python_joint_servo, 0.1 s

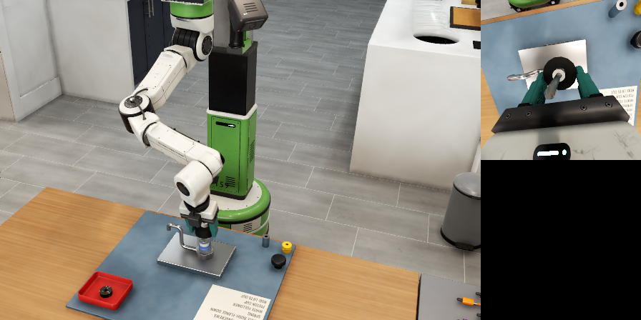R joints 10 72 -88 78 90 -96 66, 825 236 130, -34 -1 -94, -3 100 0, 57. Torso joints 559. Base. Camera 1951 705 1078, -82 -27 -51, -32 95 2
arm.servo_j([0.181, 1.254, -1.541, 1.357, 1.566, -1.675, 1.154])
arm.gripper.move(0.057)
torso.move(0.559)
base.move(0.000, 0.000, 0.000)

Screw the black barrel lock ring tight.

arm.servo_j([0.301, 1.197, -1.509, 1.485, 1.535, -1.580, 1.628])
arm.gripper.move(0.047)
